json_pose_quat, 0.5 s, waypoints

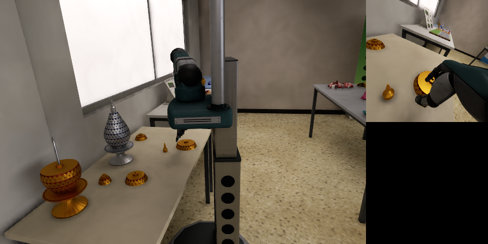R 176 -359 98, 36 -10 -93, -22 -97 2, 28, tips 15 17 124, 15 77 126, 6 44 74. Base. Camera -9 1052 677, 10 -94 -31, -99 -8 -6
{"arm": {"position": [0.176, -0.359, 0.098], "rotation": [0.032, 0.975, -0.108, 0.190], "gripper": 0.028, "thumb": [0.015, 0.017, 0.124], "index": [0.015, 0.077, 0.126], "middle": [0.006, 0.044, 0.074]}, "base": [0.000, 0.000, 0.000]}

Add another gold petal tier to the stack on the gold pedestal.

{"arm": {"position": [0.116, -0.426, 0.077], "rotation": [0.051, 0.963, -0.188, 0.183], "middle": [0.006, 0.044, 0.073]}}
